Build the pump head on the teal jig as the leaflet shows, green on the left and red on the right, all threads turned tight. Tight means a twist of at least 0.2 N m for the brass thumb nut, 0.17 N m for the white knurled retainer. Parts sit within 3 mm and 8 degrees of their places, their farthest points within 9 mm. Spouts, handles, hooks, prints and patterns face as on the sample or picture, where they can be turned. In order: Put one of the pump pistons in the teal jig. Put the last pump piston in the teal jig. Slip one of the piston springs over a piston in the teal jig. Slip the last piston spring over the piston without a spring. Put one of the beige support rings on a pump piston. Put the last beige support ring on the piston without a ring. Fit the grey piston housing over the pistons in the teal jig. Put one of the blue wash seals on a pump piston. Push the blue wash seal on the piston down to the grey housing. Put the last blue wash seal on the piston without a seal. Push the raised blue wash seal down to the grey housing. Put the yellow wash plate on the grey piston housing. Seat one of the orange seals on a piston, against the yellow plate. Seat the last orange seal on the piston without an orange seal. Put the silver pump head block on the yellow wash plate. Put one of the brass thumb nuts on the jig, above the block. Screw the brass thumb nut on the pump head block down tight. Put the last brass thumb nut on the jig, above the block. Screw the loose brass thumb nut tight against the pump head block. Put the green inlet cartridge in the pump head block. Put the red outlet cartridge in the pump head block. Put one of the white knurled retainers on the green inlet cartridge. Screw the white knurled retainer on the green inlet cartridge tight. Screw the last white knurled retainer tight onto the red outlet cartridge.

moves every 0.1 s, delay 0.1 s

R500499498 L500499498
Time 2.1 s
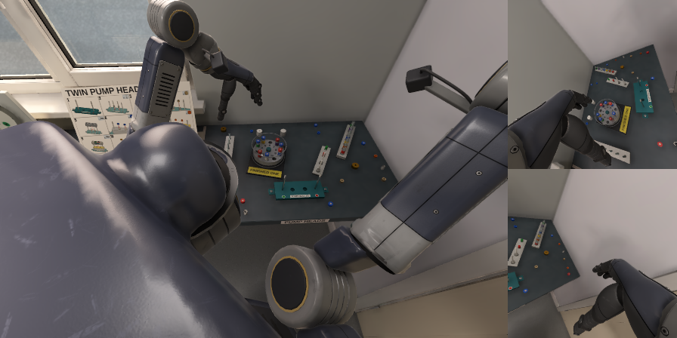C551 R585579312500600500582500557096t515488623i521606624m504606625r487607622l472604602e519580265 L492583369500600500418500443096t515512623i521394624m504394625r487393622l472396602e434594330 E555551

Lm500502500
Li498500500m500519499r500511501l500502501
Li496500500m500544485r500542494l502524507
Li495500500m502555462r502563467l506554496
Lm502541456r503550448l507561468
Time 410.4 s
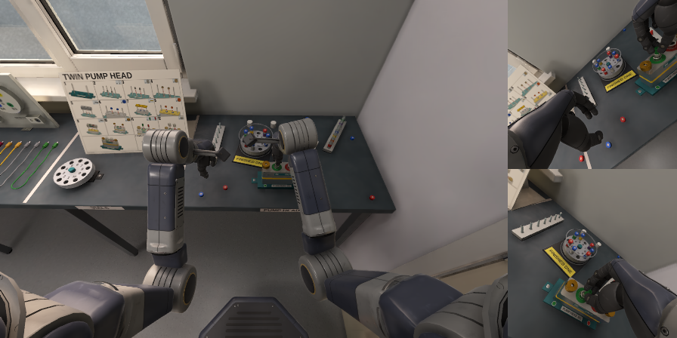C552 R520631361500600500501500600002t515537624i524554626m506554625r490541561l479540555e540627276 L466626350500600500487500401031t515476624i524430625m506430625r490460566l478461559e456630271 E500552

R500509499
R500505499501500500500
hold
R500501498
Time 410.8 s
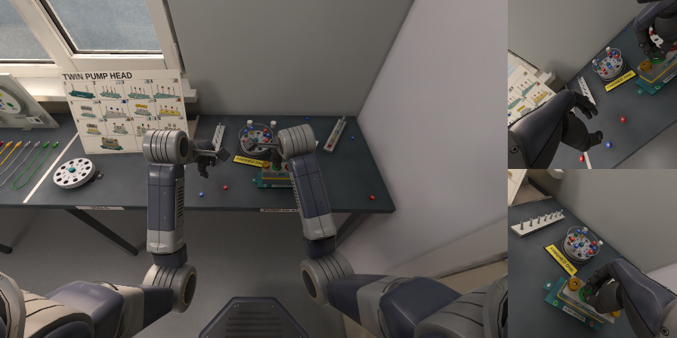C552 R520634361500600501501500600001t515537624i524554626m506554625r490541561l479540555e541627274 L466626350500600500487500401031t515476624i524430625m506430625r490460566l478461559e456630271 E500552

hold
Rt501504499i499497499
Rt500501500i500499500m500499500
Rt500499500i500501500m500501500
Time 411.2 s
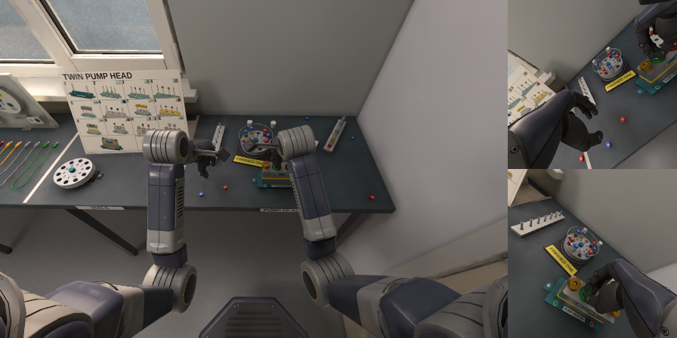C552 R520634361500600501501499600002t515537624i524554626m506554625r490541561l479540555e541628274 L466626350500600500487500401031t515476624i524430625m506430625r490460566l478461559e456630271 E500552

Rt500498500i500502500m500503500
Rt500497500i500504500m500504500
Rt500496500i500505500m500505501
Rt500496500i500507500m500509502r500500502l500500502
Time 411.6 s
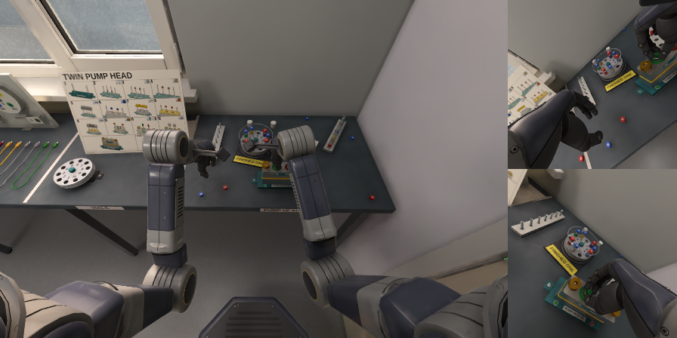C552 R520634361500600500501500600008t515534625i524558626m506556624r490541561l479540555e541628274 L466626350500600500487500401031t515476624i524430625m506430625r490460566l478461559e456630271 E500552

Rm500510502r500499503l500499503
Rm500510502r500499503
Rm500504501r500500502l500499502
R500497499m500499500r500500502
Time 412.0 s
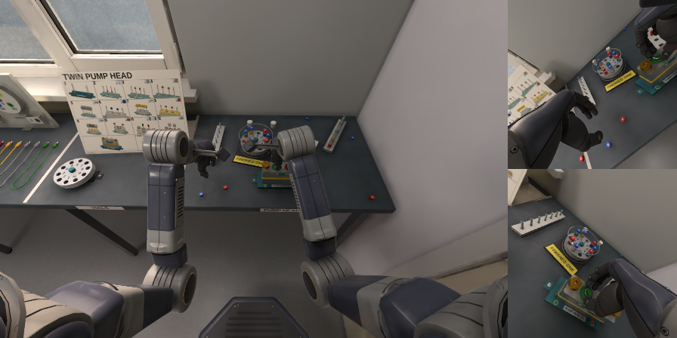C552 R520634361500600500501500600018t515531624i524563626m506566626r490540564l478539558e541628274 L466626350500600500487500401031t515476624i524430625m506430625r490460566l478461559e456630271 E500552

R501490499
R502482501t500499500i499501500l501500501
R508480508
R515484515
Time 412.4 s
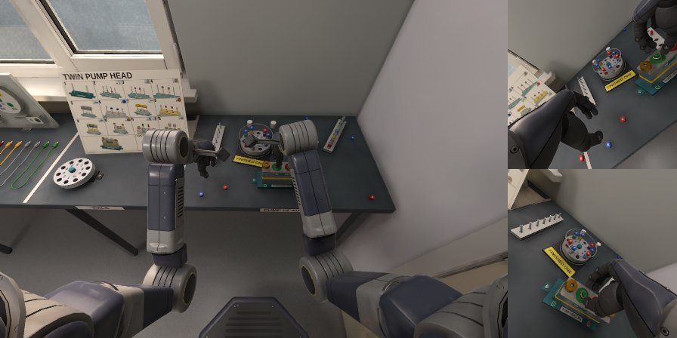C552 R521629361500600501501499600018t515531624i524563626m506564626r490540566l479539559e540626276 L466626350500600500487500401031t515476624i524430625m506430625r490460566l478461559e456630271 E500552

R523495522
R528507527
R531513530
R533515532
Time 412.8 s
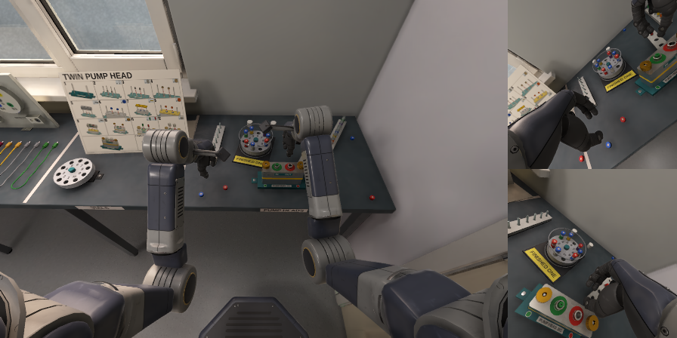C552 R533630374500600500501500600019t515530624i523564626m506564626r490540566l479539560e542622284 L466626350500600500487500401031t515476624i524430625m506430625r490460566l478461559e456630271 E500552

R534515533
R535515533500501500500
R534515533
R533515532
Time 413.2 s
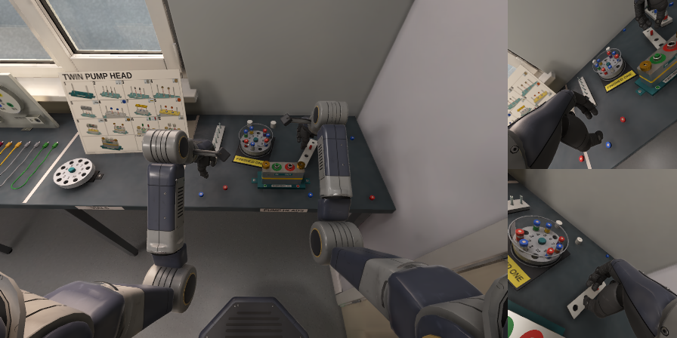C552 R548637388500600499502501600019t515530624i523564626m506564626r490540566l479539560e547617292 L466626350500600500487500401031t515476624i524430625m506430625r490460566l478461559e456630271 E500552

R529514529
R524514523
R514513514
R505512505
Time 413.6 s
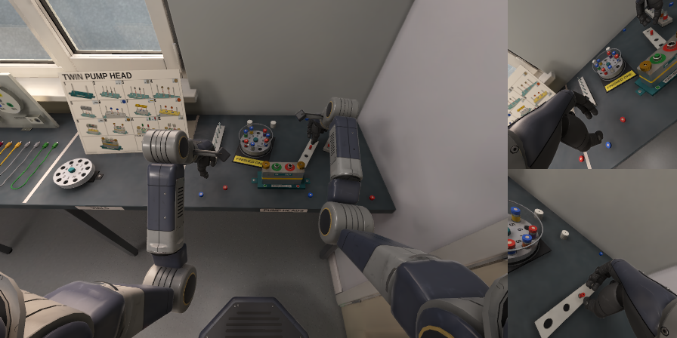C552 R558643399499600499502501600019t515530624i523564626m506564626r490540566l479539560e551611298 L466626350500600500487500401031t515476624i524430625m506430625r490460566l478461559e456630270 E500552

R501507500
hold
hold
R499500499
hold
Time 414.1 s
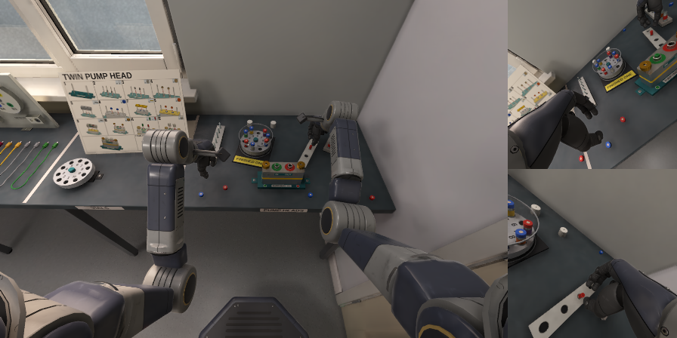C552 R558645399500600500502500600019t515530624i523564626m506564626r490540566l479539560e551612298 L466626350500600500487500401031t515476624i524430625m506430625r490460566l478461559e456630271 E500552

hold
hold
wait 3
R500507499
R500514499
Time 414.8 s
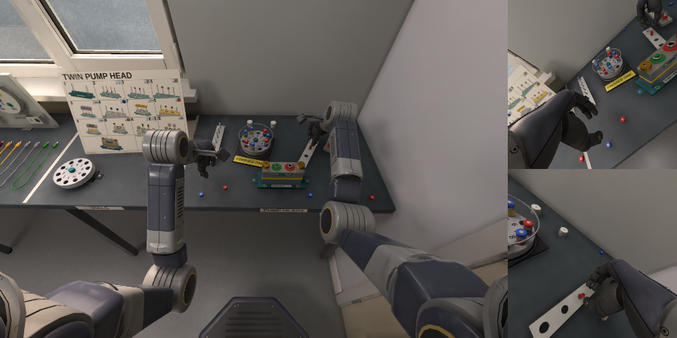C552 R558645399500600500502500600019t515530624i523564626m506564626r490540566l479539560e551612298 L466626350500600500487500401031t515476624i524430625m506430625r490460566l478461559e456630271 E500552

R500516499
R500513499
R500507498
hold
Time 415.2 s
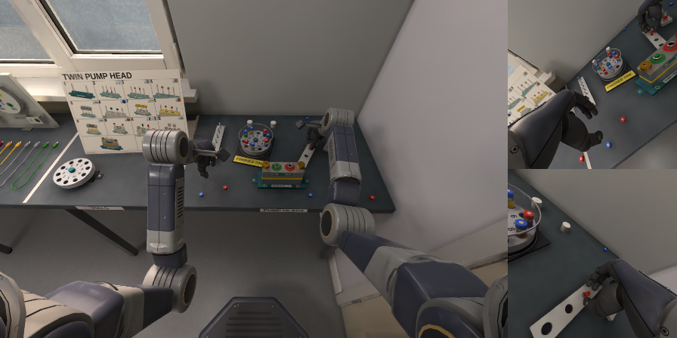C552 R558652399500600500502501600019t515530624i523564626m506564626r490540566l479539560e552613297 L466626350500600500487500401031t515476624i524430625m506430625r490460566l478461559e456630271 E500552

R500499499
Rt500505500i500494500m500495500
Rm500494500
Rt500505500i500493500m500494500
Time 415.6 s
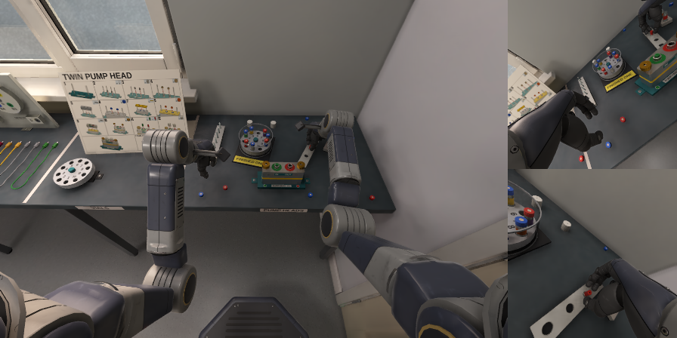C552 R558652399500600500502500600011t515533625i523560626m506560626r490540566l479539560e552613297 L466626350500600500487500401031t515476624i524430625m506430625r490460566l478461559e456630271 E500552

Rt500505500i500493500m500494500
Rt500505500i500493500m500494500
Rt500505500i500494499m500494499
Rt501504498i500497498m500498498
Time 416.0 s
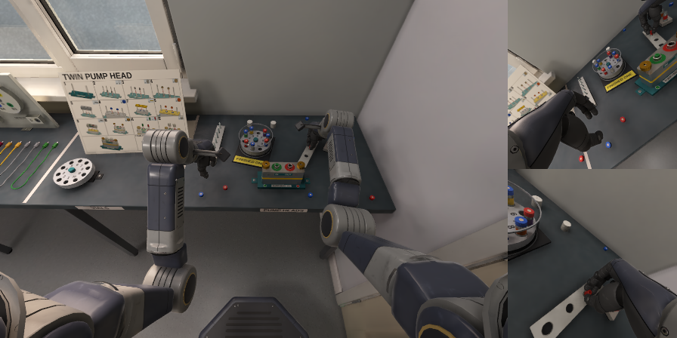C552 R558652399500600500502500600002t514536625i524554627m506554626r490540566l479539560e552613297 L466626350500600500487500401031t515476624i524430625m506430625r490460566l478461559e456630271 E500552

Rt501505497i499498498r500500498l500500498
R500498499t501505498r500500497l500500497
R500489499r500500497
R499478497r500500497l500501498
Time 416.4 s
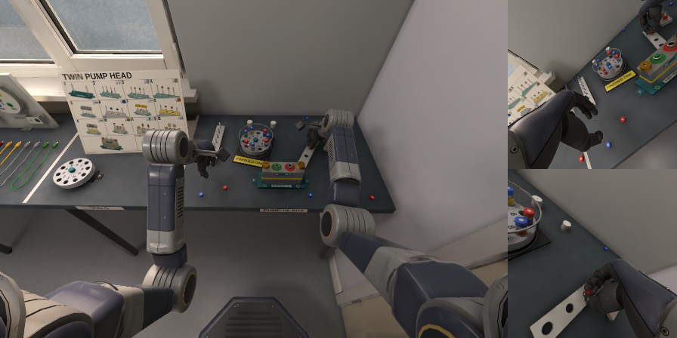C552 R558651399500600500502500600002t515537624i524554626m506555625r490540563l479539557e552613297 L466626350500600500487500401031t515476624i524430625m506430625r490460566l478461559e456630271 E500552

R494471491
R488470484
R482475475r500501499l500500499
R477480467
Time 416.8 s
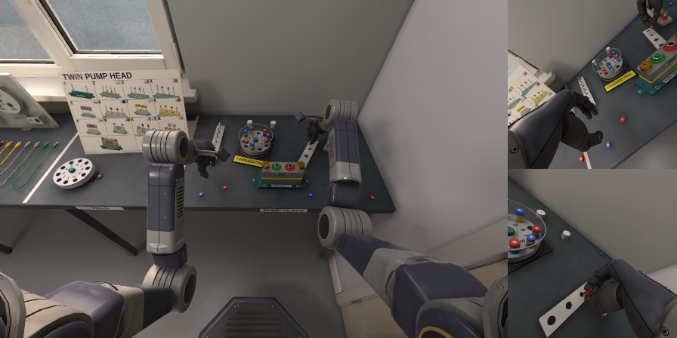C552 R554639393500600500502500600002t515537624i524554626m506555625r490540561l479540556e549615294 L466626350500600500487500401031t515476624i524430625m506430625r490460566l478461559e456630271 E500552

R474481462e486516480
R472481459
R470481457
R470480457
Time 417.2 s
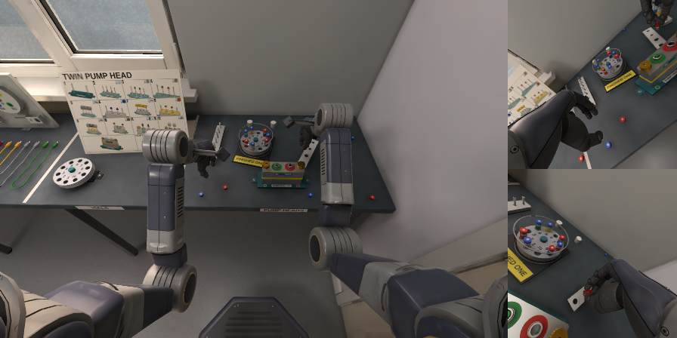C552 R542631376500600501502499600002t515537624i524554626m506555625r490541561l478540555e544622285 L466626350500600500487500401031t515476624i524430625m506430625r490460566l478461559e456630271 E500552

R473482461
R477486466
R484496477
R491504487
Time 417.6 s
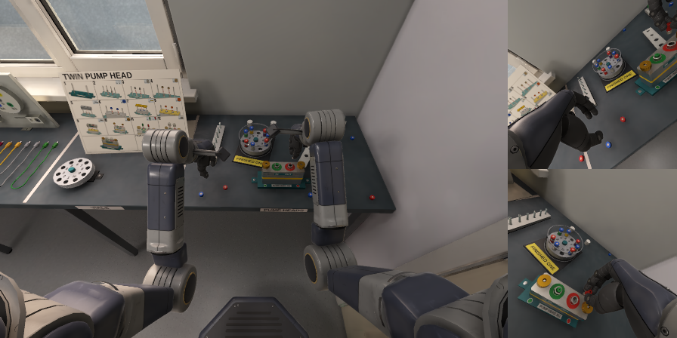C552 R532625362500600500502500600002t515537624i524554626m506555625r490541561l478540555e542625279 L466626350500600500487500401031t515476624i524430625m506430625r490460566l478461559e456630271 E500552

R496505495
R499502498
hold
hold
hold
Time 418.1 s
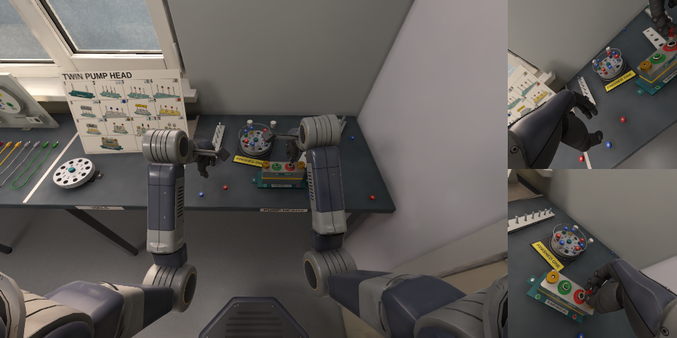C552 R531627361500600500502500600002t515537624i524554626m506555625r490541561l478540555e542626278 L466626350500600500487500401031t515476624i524430625m506430625r490460566l478461559e456630271 E500552

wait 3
R500504498
R499509497501500499500
R499510497
R500509498
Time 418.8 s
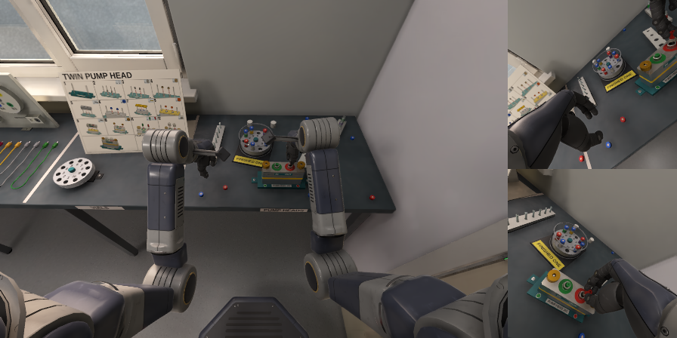C552 R531629361500600500502500600002t515537624i524554626m506555625r490541561l478540555e542627276 L466626350500600500487500401031t515476624i524430625m506430625r490460566l478461559e456630271 E500552

R500510499
R500510499
R500506499
hold
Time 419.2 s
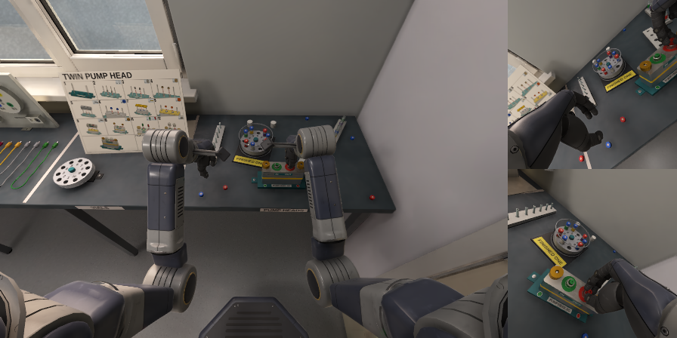C552 R531633360501600500502499600002t515537624i524554626m506555625r490541561l478540555e543628273 L466626350500600500487500401031t515476624i524430625m506430625r490460566l478461559e456630271 E500552

Rm500500501
hold
Rt500503499
Rt500501500i500499500m500500499
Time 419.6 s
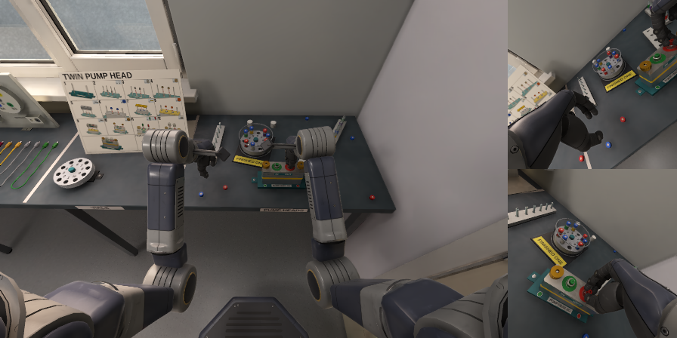C552 R531633360501600501502499600002t515537624i524554626m506554625r490541561l478540555e543628273 L466626350500600500487500401031t515476624i524430625m506430625r490460566l478461559e456630271 E500552

R500501499t500499500i500501500m500501500
Rt500498500i500502500m500503500
Rt500497500i500504500m500504501
Rt500496500i500505500m500506501
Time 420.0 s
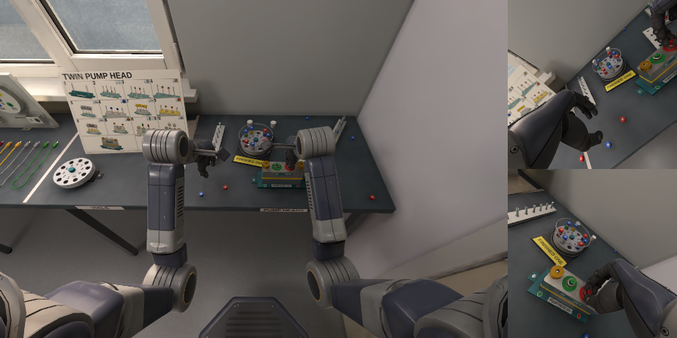C552 R531634360501600501502499600004t515536624i524555626m506555624r490541561l478540555e543628273 L466626350500600500487500401031t515476624i524430625m506430625r490460566l478461559e456630271 E500552

Rt500496500i500507500m500508501r500500502l500500502
Ri500505500m500509501r500499503l501499502
Rm500508501l501499503
Rm500502501r500500502l500500502
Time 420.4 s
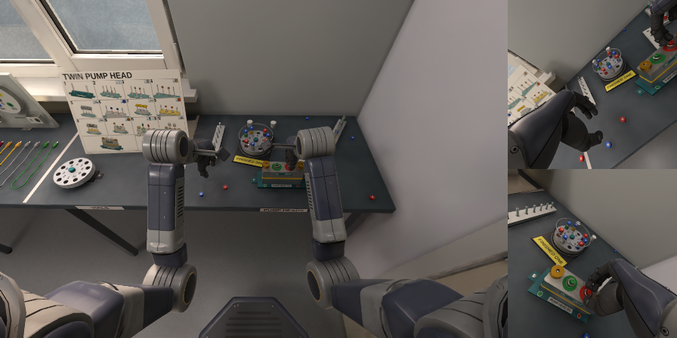C552 R531634360501600500502500600017t515531624i524563626m506564625r490540563l479539557e543629273 L466626350500600500487500401031t515476624i524430625m506430625r490460566l478461559e456630271 E500552

R500497499m500498500r500500502l500500502
R500490499
R500482502500499500500t500496500i500504500m500502500
R497481512500498500500t500491500i500508500m500508500r500500501
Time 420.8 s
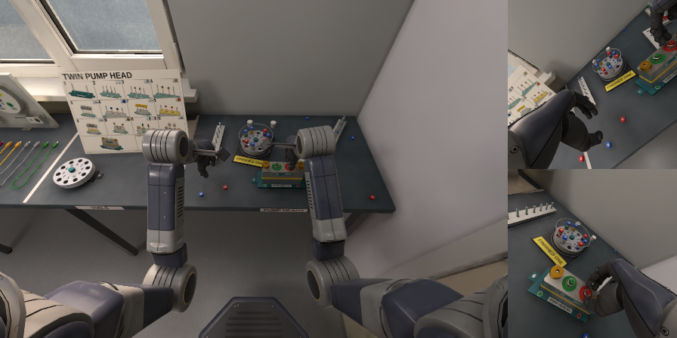C552 R531631361501600500502500600017t515531624i524563626m506563625r490540565l479539559e542627275 L466626350500600500487500401031t515476624i524430625m506430625r490460566l478461559e456630271 E500552

R494486523500497500500
R493494530500497500500
R493499532500497500500
R495501525500497500500
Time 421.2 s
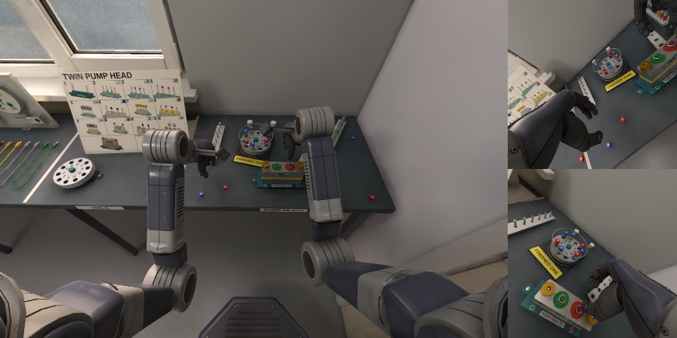C552 R528627371501600500498500600033t515523624i524571626m506571625r490540566l479539559e540621286 L466626350500600500487500401031t515476624i524430625m506430625r490460566l478461559e456630271 E500552

R497501517
R498500508501499501500
hold
hold
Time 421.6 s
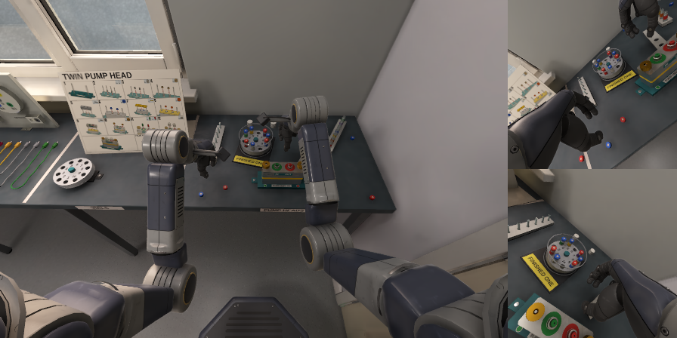C552 R527627378500600500495500600034t515522624i524571626m506571625r490540566l479539559e540619288 L466626350500600500487500401031t515476624i524430625m506430625r490460566l478461559e456630271 E500552

hold
B503500500
B511500500
B523500500
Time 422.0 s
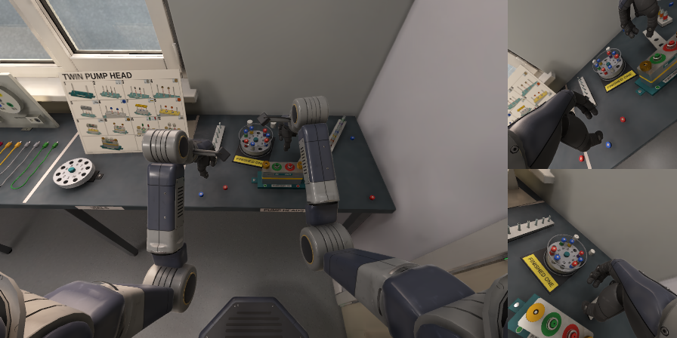C552 R527627378500600500495500600034t515522624i524571626m506571625r490540566l479539559e540619290 L466626350500600500487500401031t515476624i524430625m506430625r490460566l478461559e456630273 E500552

B535500499
B543500499
B548500499
B550499500
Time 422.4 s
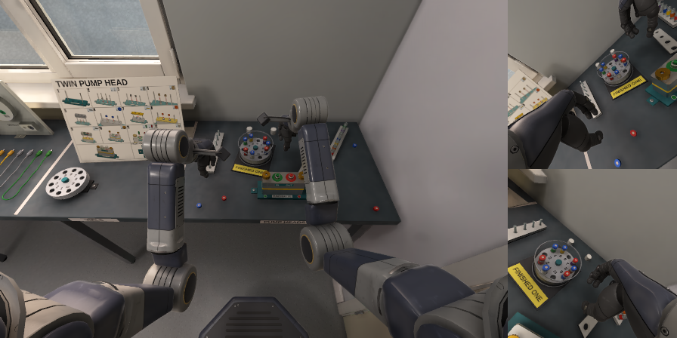C552 R527627378500600500495500600034t515522624i524571626m506571625r490540566l479539559e540619291 L466626351500600500487500401031t515476624i524430625m506430625r490460566l478461559e456630274 E500552

B548499499
B542500499
B534500499
B525500500
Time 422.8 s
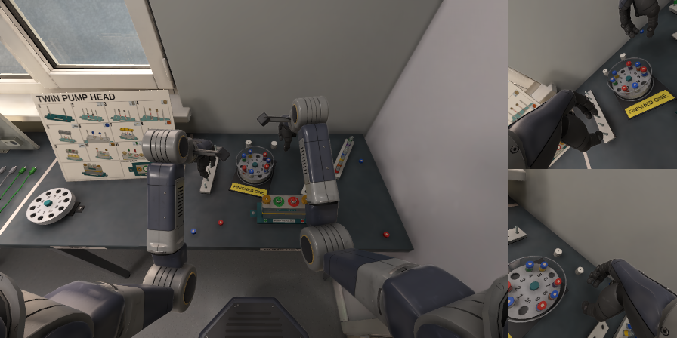C552 R527628377500600500495500600034t515522624i524571626m506571625r490540566l479539559e540619289 L466626350500600500487499401031t515476624i524430625m506430625r490460566l478461559e456630271 E500552

B513500500
hold
hold
hold
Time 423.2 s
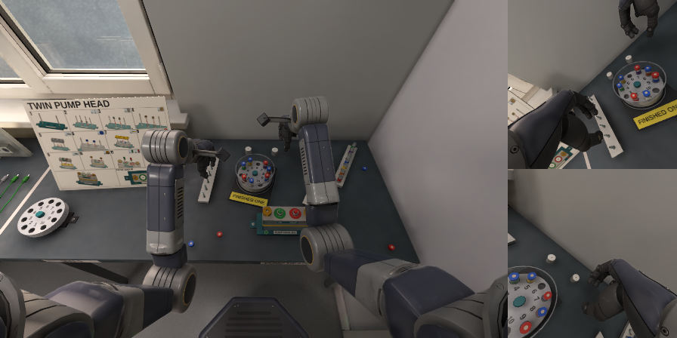C552 R527627377500600500495500600034t515522624i524571626m506571625r490540566l479539559e540619287 L466626349500600500487500401031t515476624i524430625m506430625r490460566l478461559e456630270 E500552

hold
hold
hold
hold
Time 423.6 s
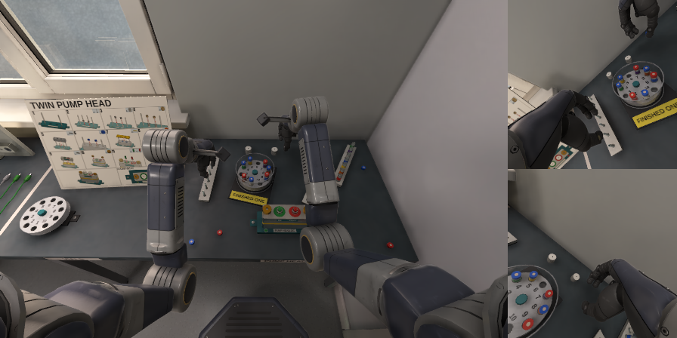C552 R527627378500600500495500600034t515522624i524571626m506571625r490540566l479539559e540619288 L466626350500600500487500401031t515476624i524430625m506430625r490460566l478461559e456630271 E500552

hold
hold
R500500500
R498506506500499500500
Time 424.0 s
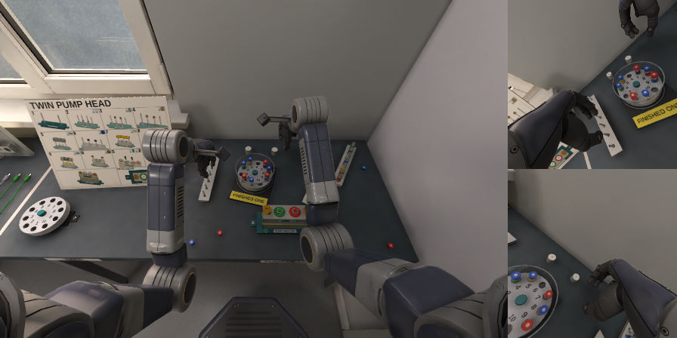C552 R527627378500600500495500600034t515522624i524571626m506571625r490540566l479539559e540619288 L466626350500600500487500401031t515476624i524430625m506430625r490460566l478461559e456630271 E500552

R496513514500498500500
R493520522500498500500
R491525528500497500500
R492528528501497500500
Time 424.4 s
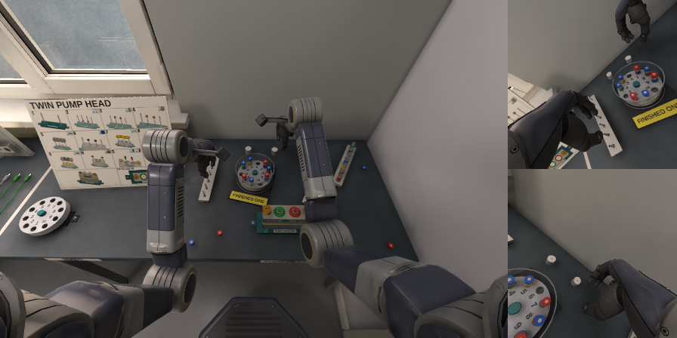C552 R525634385500600499492501600034t515522624i524571626m506571625r490540566l479539559e540616292 L466626350500600500487500401031t515476624i524430625m506430625r490460566l478461559e456630271 E500552

R493527524501497500500
R495521515
R498515506
R500508501
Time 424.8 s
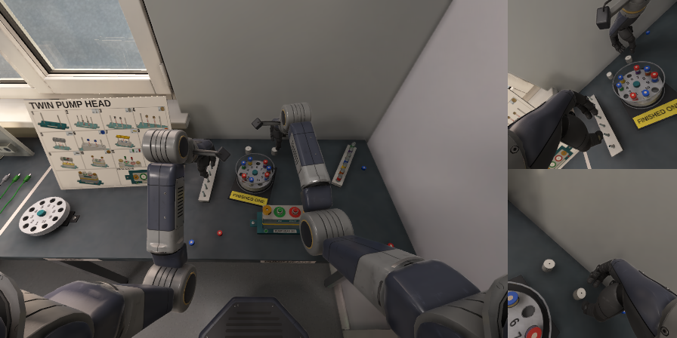C552 R522645394500600499489501599034t515522624i524571626m506571625r490540566l479539559e540613295 L466626350500600500487500401031t515476624i524430625m506430625r490460566l478461559e456630271 E500552

hold
hold
hold
hold
R499508500
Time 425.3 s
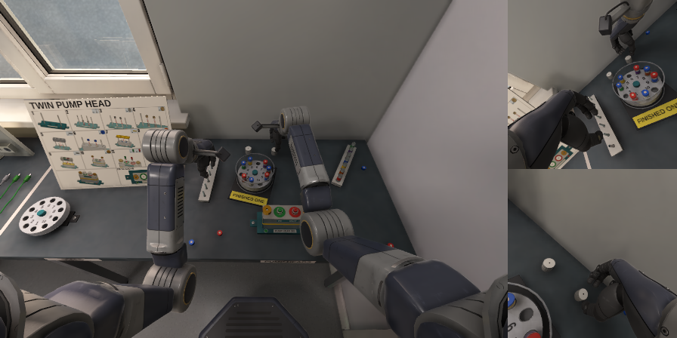C552 R522646395500600500489500599034t515522624i524571626m506571625r490540566l479539559e540614294 L466626350500600500487500401031t515476624i524430625m506430625r490460566l478461559e456630271 E500552

R499516500500499500500
R499517500
R500513500
R500508499
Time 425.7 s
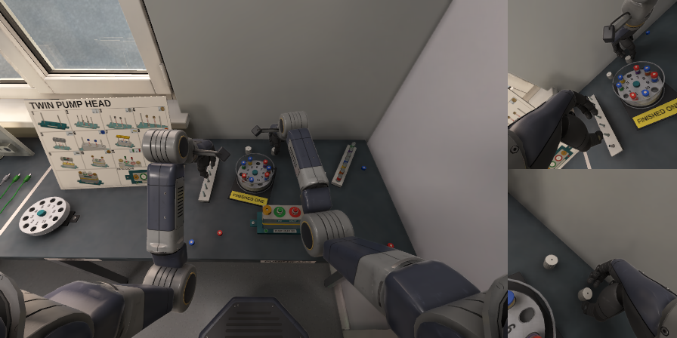C552 R522652395500600500488500599034t515522624i524571626m506571625r490540566l479539559e540614294 L466626350500600500487500401031t515476624i524430625m506430625r490460566l478461559e456630271 E500552

hold
hold
Rt500505500i500495500m500496500
Rt500506500i500494500m500495500
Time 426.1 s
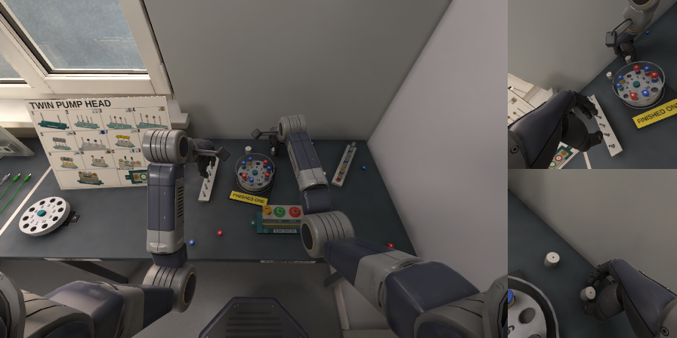C552 R522654395500600500488500599032t515523624i524570626m506570625r490540566l479539559e540615294 L466626350500600500487500401031t515476624i524430625m506430625r490460566l478461559e456630271 E500552

Ri500494500m500495500
Rt500505500i500494500m500495500
Rt500504500i500494500m500495500
Rt500501500m500495500
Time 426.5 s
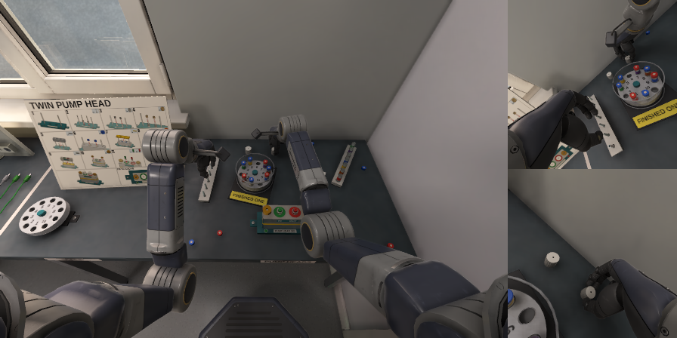C552 R522654395500600500488500599021t515529625i524564626m506565625r490540566l479539559e540615294 L466626350500600500487500401031t515476624i524430625m506430625r490460566l478461559e456630271 E500552

Rt501502499i499497499m500499499
Rt501507498i499496499m500499499r500500499
Rt501512497i499495498m500497498r500500497l500500498
Rt501513497i499494498m500496499l501500497
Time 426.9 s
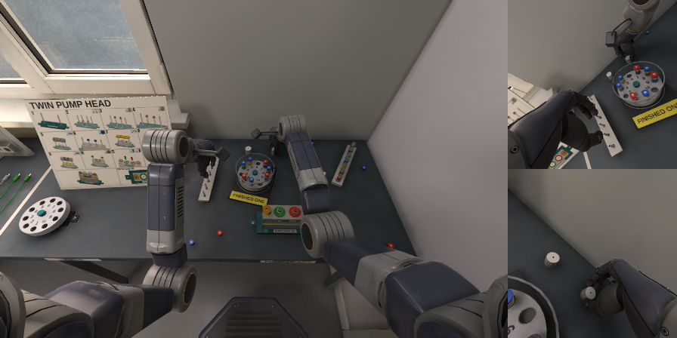C552 R522654395500600500488500599019t515529624i524562626m506563625r490540565l479539559e540615294 L466626350500600500487500401031t515476624i524430625m506430625r490460566l478461559e456630271 E500552

R501497499m500495498r500500497
R501489498i499493498r500500497l501501497
R501480496r500500497
R503475488r500500497l500500498
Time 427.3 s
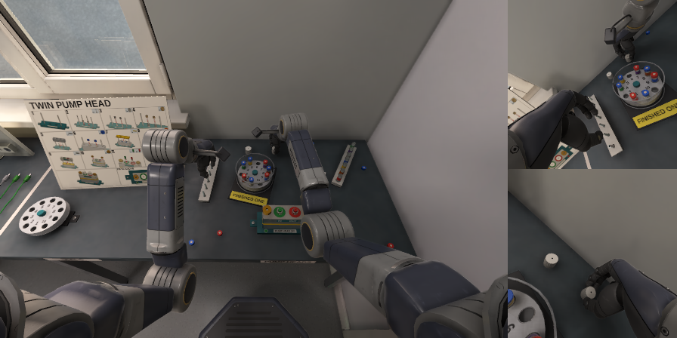C552 R522650394500600500488500599018t514530624i524562626m506563625r491540561l479540555e540615294 L466626350500600500487500401031t515476624i524430625m506430625r490460566l478461559e456630271 E500552

R506474479r500500497l500500498
R509477469
R512480462
R514482456t502512497r499501498l500501498
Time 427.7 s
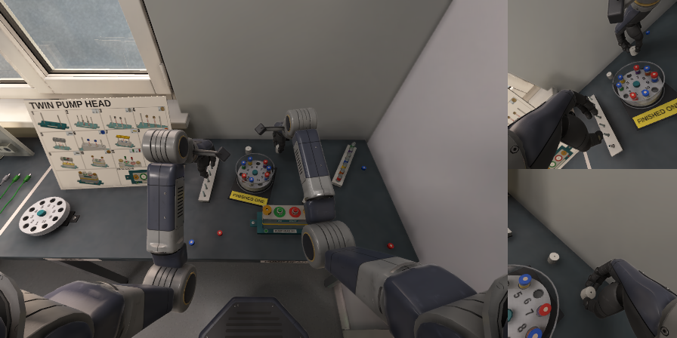C552 R526640382500600500488500599018t514530624i524562626m506563625r491540558l479540553e542620287 L466626350500600500487500401031t515476624i524430625m506430625r490460566l478461559e456630271 E500552

R515482453500499501500
R515482451
R515482452r500502499l500501499
R514483457
